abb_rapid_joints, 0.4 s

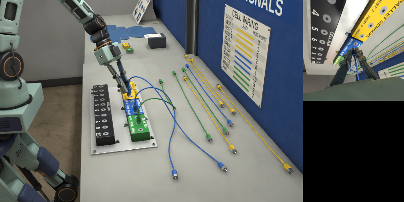R joints -56 18 -25 127 -42 34 105, 452 119 106, 40 -32 -86, 61 79 -1, 15. Torso joints 355. Base. Camera 525 -1164 687, 2 89 -45, 100 -4 -3
MoveAbsJ [-56.5,18.1,-25.1,126.6,-41.7,33.9,105.2], vmax, fine, tool0;
g_MoveTo 15.4;
Set_torso [355.3];
Set_base [0.0,0.0,0.0];

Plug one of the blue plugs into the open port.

MoveAbsJ [-55.8,19.5,-25.1,125.9,-41.6,32.5,105.0], vmax, fine, tool0;
g_MoveTo 0.0;
Set_base [-0.1,-0.1,0.0];
